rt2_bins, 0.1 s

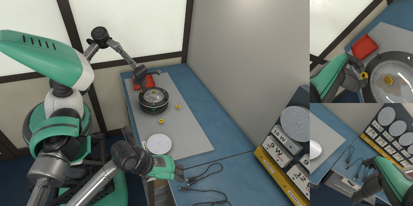R 388 -391 1017, 0 0 -100, 100 0 0, 96, tips 15 -12 123, 21 106 124, 4 106 125, -13 107 122, -28 104 102. L 460 234 911, 0 0 -100, -11 -99 0, 21, tips 16 -29 124, 24 -65 125, 6 -66 125, -10 -43 56, -22 -42 51. Base. Camera 295 -664 1605, 19 72 -67, 96 -27 -1

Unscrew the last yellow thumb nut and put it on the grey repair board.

0 128 128 128 128 128 128 0 128 128 128 128 128 128 128 128 128 128 128 128 128 128 128 128 128 128 128 129 83 180 128 129 128 128 127 128 128 127 128 128 129 130 128 129 129 128 128 128
